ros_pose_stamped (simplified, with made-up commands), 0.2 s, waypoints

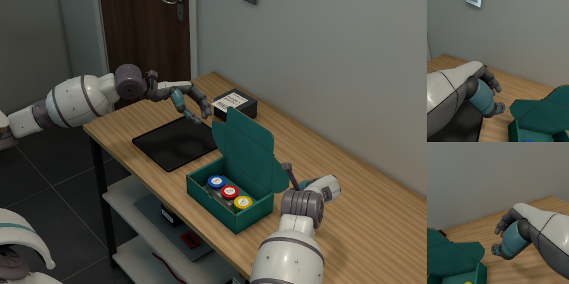R 888 -235 173, 27 72 -64, 94 -35 0, 29, tips 21 33 153, 30 83 154, 6 83 155. L 892 210 175, 25 -72 -65, -94 -33 0, 30, tips 22 -32 153, 30 -83 155, 6 -83 155. Base. Camera -7 -922 1153, 51 61 -60, 77 -64 0
right_pose: {position: {x: 0.8884, y: -0.2351, z: 0.1735}, orientation: {x: -0.744, y: -0.517, z: -0.347, w: 0.242}}
right_gripper: {position: 0.0291}
right_thumb: {thumb_x: 0.0211, thumb_y: 0.0334, thumb_z: 0.1529}
right_index: {index_x: 0.0297, index_y: 0.0830, index_z: 0.1545}
right_middle: {middle_x: 0.0058, middle_y: 0.0828, middle_z: 0.1547}
left_pose: {position: {x: 0.8915, y: 0.2098, z: 0.1751}, orientation: {x: 0.740, y: -0.526, z: 0.342, w: 0.243}}
left_gripper: {position: 0.0303}
left_thumb: {thumb_x: 0.0215, thumb_y: -0.0323, thumb_z: 0.1530}
left_index: {index_x: 0.0296, index_y: -0.0832, index_z: 0.1546}
left_middle: {middle_x: 0.0056, middle_y: -0.0829, middle_z: 0.1547}
base: {forward: 0.0000, left: 0.0000, turn_left: 0.000}

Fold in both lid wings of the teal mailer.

right_pose: {position: {x: 0.8894, y: -0.2229, z: 0.1724}, orientation: {x: -0.744, y: -0.517, z: -0.347, w: 0.242}}
right_gripper: {position: 0.0211}
right_thumb: {thumb_x: 0.0211, thumb_y: 0.0372, thumb_z: 0.1529}
right_index: {index_x: 0.0297, index_y: 0.0791, index_z: 0.1544}
right_middle: {middle_x: 0.0058, middle_y: 0.0781, middle_z: 0.1547}
left_pose: {position: {x: 0.8919, y: 0.1978, z: 0.1761}, orientation: {x: 0.740, y: -0.526, z: 0.342, w: 0.243}}
left_gripper: {position: 0.0218}
left_thumb: {thumb_x: 0.0215, thumb_y: -0.0363, thumb_z: 0.1530}
left_index: {index_x: 0.0296, index_y: -0.0785, index_z: 0.1546}
left_middle: {middle_x: 0.0056, middle_y: -0.0783, middle_z: 0.1547}
base: {forward: -0.0001, left: -0.0001, turn_left: 0.000}
